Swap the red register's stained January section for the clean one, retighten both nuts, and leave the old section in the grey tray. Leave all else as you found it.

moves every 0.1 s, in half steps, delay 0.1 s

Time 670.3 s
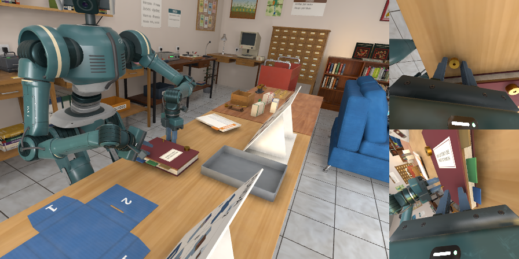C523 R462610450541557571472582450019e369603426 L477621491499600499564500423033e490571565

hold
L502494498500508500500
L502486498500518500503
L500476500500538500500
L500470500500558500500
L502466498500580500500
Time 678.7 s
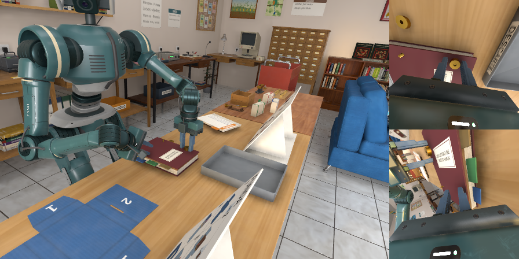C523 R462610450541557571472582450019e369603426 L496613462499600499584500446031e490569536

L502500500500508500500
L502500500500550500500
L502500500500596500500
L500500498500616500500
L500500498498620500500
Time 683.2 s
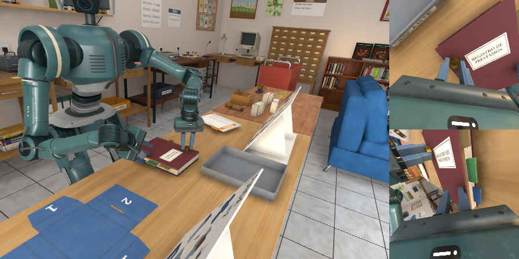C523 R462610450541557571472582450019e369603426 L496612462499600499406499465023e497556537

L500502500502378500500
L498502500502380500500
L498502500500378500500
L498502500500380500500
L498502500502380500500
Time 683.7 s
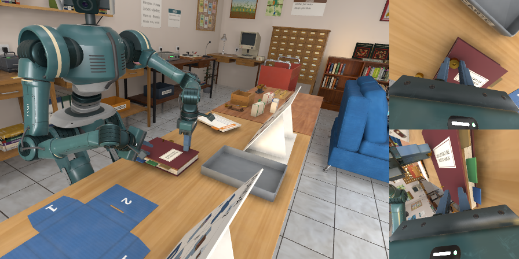C523 R462610450541557571472582450019e369603426 L496612462500600499490499400023e495562537

L498502500502380500500
L498502500500380500500
L498504500500386502500
L498504500500430502500
hold
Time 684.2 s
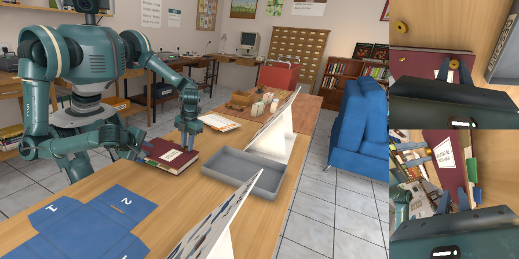C523 R462610450541557571472582450019e369603426 L497612462500600499582499443023e491568536

hold
hold
L500500500500500500500
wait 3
L500500500500502500510
L500500500500500500508
L500500500500500500500
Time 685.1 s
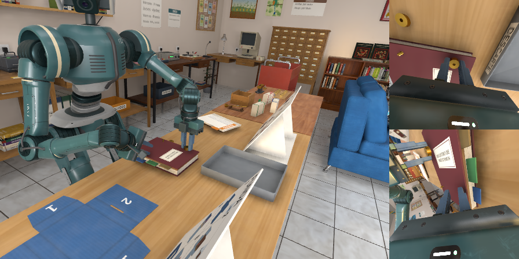C523 R462610450541557571472582450019e369603426 L497612462500600499585499447025e491569536

hold
L500502500500520500500
L500502500500564500500
L500502500500602502500
L500500500500618500500
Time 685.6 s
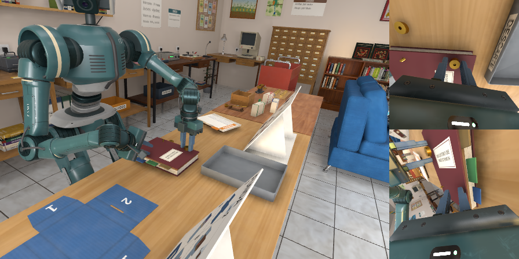C523 R462610450541557571472582450019e369603426 L496612462500600499571499430031e492567536

L502500500500622500500
L502500500500620500500
L502500498500618502500
L500500498500620502500
L500500500498620500500
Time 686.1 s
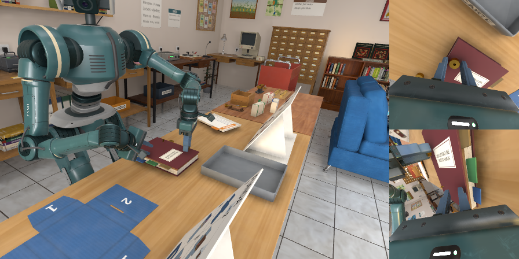C523 R462610450541557571472582450019e369603426 L496612462500600500469500405031e495561537

L500500500498620500500
L502500500500618500500
L502500500500622500500
L502500500500622502500
L500500500500618502500
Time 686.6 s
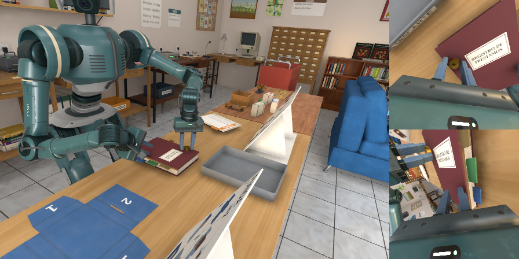C523 R462610450541557571472582450019e369603426 L496612462500600499401500487031e498555537

L500500498500620500500
L500500500500620500500
L500500500500620500500
L502500500500620502500
L502500498500620502500
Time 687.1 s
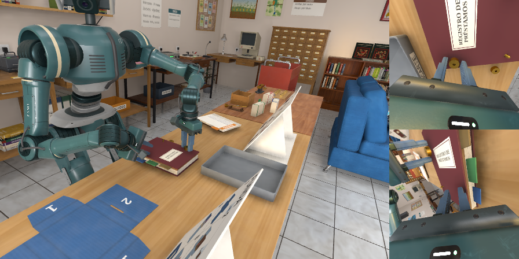C523 R462610450541557571472582450019e369603426 L496612462500600499445501583031e499551537

L500500498500620500500
L500502500500620500500
L502500500500618502500
L502500500500618502500
L500500500500622500500
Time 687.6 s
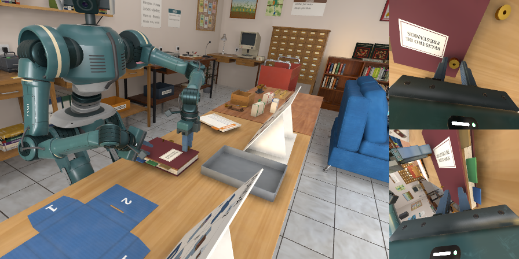C523 R462610450541557571472582450019e369603426 L496612462500600499551501586031e500547536

L500500500500602500489
L500500500500554500500
L500502500500518500500
hold
hold
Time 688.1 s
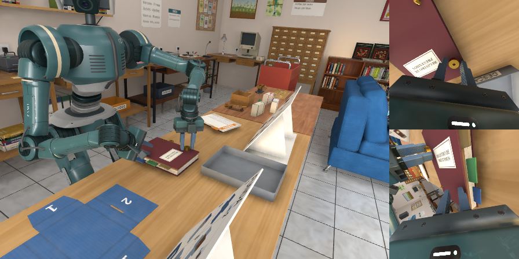C523 R462610450541557571472582450019e369603426 L496612462500600499594501533031e500545536

hold
hold
hold
L502500500500482500496
L500500500500436500500
L500500500500396500500
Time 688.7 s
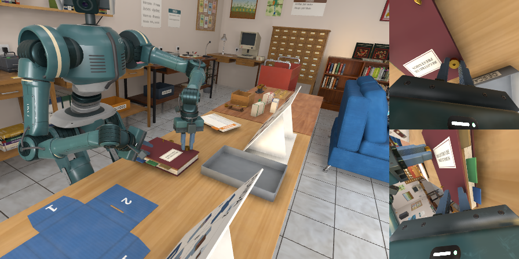C523 R462610450541557571472582450019e369603426 L496612462500600499593501538023e500545536

L500500500500380500500
L500500500500378500500
L500500500500380500500
L500500500500380500500
L500500500500380500500
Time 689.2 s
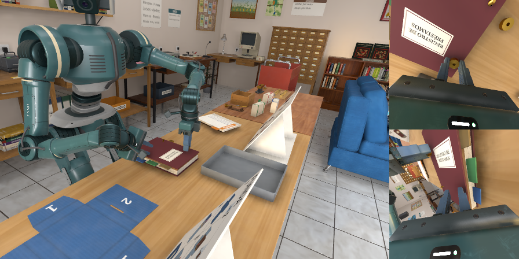C523 R462610450541557571472582450019e369603426 L496612462500600499513501599023e500548536

L500500500500382500500
L500500500500382500500e494522501
L500500500500380500500
L500500500500380500500
L500500500502380500500
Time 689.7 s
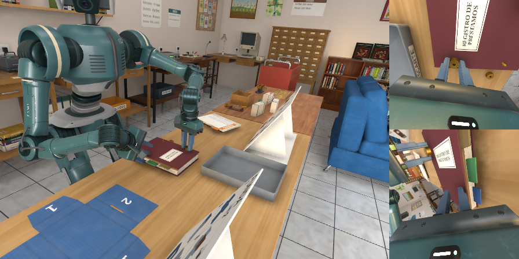C523 R462610450541557571472582450019e369603426 L496612462500600499417500555023e498553537

L500502500502378500500
L500502500500380500500
L500502500500380500500
L500502500500378500500
L500502500500380500500
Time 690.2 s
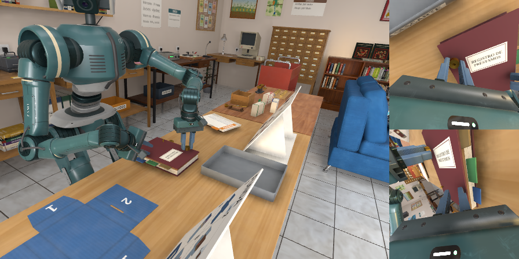C523 R462610450541557571472582450019e369603426 L496612462500600499414499449023e497557537

L500502500502380500500
L500502500502380500500
L498502500502380500500
L498502500502378500500
L498502500502382500500
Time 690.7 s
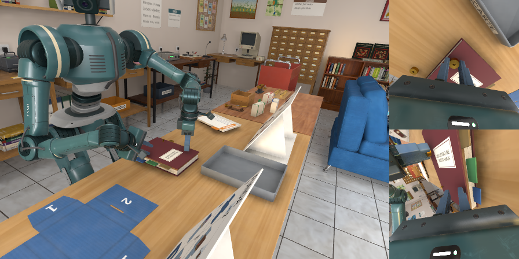C523 R462610450541557571472582450019e369603426 L496612462499600499509499400023e494562537

L498502500502380500500
L498502500502398500510
L498502500500446500508
L500502500500484500500
hold
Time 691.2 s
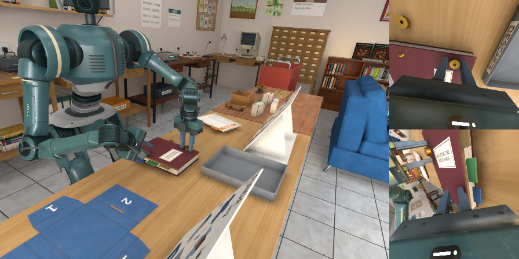C523 R462610450541557571472582450019e369603426 L496612462500600499584500446032e492568536

L500500500500520500500
L500500500500566500500
L502500500500602502500
L502500500500618502500
L502500500500620500500
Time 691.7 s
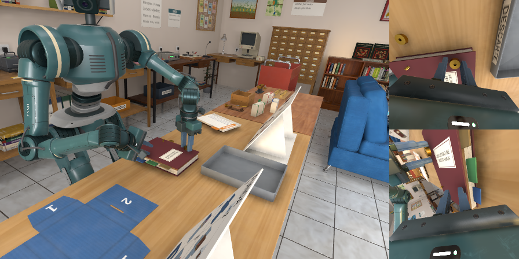C523 R462610450541557571472582450019e369603426 L496612462500600499555500417031e493565537

L500498498498622500500
L500498498498620502500
L500500500500620500500
L502500500500620500500
L502500500500620500500
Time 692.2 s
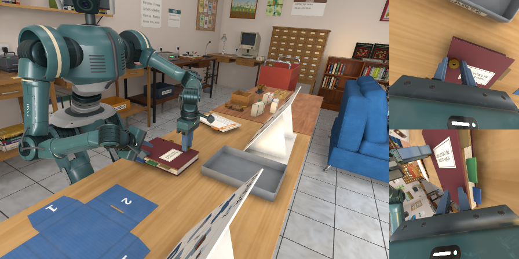C523 R462610450541557571472582450019e369603426 L496612462500600499449499414031e496559537

L502500500500620500500
L500500500500620500500
L500500500500618502500
L502500500500620502500
L502502500500620502500
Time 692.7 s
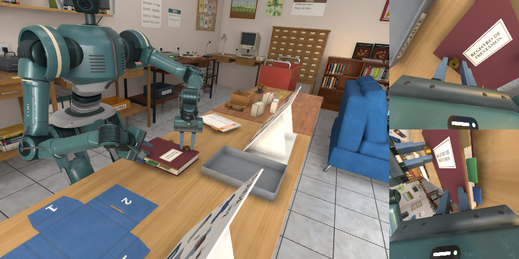C523 R462610450541557571472582450019e369603426 L496612462500600499400500509031e498553537

L500502500500620500500
L500500498498620500500
L500500500500622502500
L502500500500622500500
L500500498500620500500
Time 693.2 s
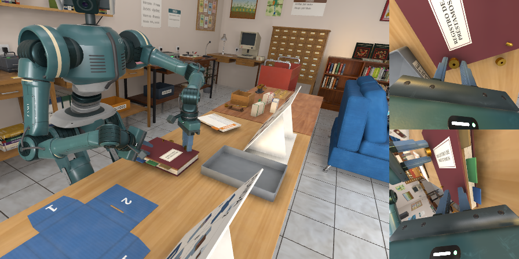C523 R462610450541557571472582450019e369603426 L496612462500600499465501594031e499549537

L500500500500620500500
L500500498500622502500
L500500500500622502500
L502500500500618500500
L502500500500602500500
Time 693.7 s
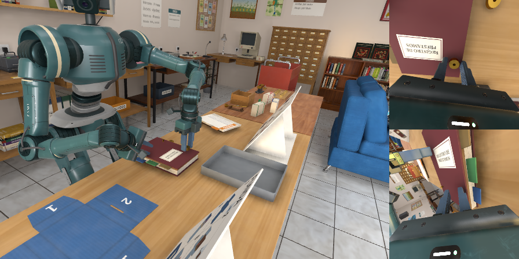C523 R462610450541557571472582450019e369603426 L496612462499600499569501572031e500546536

L500500500500554500500
L500500500500516500500
hold
hold
L500500498500500500489
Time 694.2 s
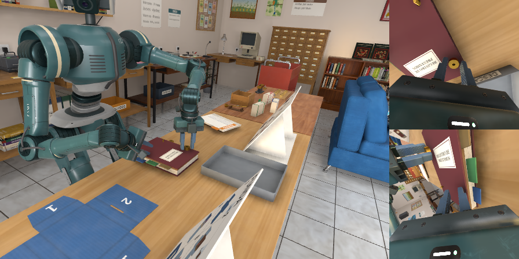C523 R462610450541557571472582450019e369603426 L496612462499600499594501533031e500545536

hold
hold
hold
L502500500500480500500
L502500500500436500496
